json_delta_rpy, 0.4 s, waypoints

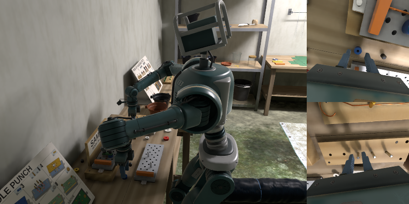R 431 -274 46, -1 -1 -100, 17 -99 1, 24. L 359 170 36, 0 1 -100, -1 -100 -1, 43. Base. Camera 50 1036 781, 17 -90 -40, -98 -18 -2

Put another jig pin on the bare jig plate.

{"right": {"position": {"x": 0.7, "y": 0.2, "z": -2.0}, "rotation": {"roll": 0.0, "pitch": -0.1, "yaw": 0.0}, "grip": 0.00}, "left": {"position": {"x": 0.2, "y": 0.3, "z": 0.1}}}
